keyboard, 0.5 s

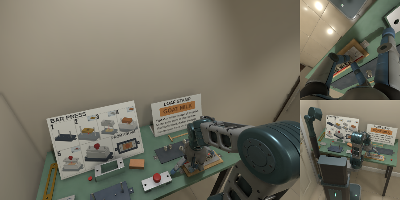R 216 646 442, 12 98 16, -38 -10 92, 11, tips 0 -14 158, 116 0 145, 0 16 158, -112 0 147. Base. Camera 1474, 0 53 85, 100 0 0

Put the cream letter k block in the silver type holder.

> d4 f6 w5 k7 j4 x11
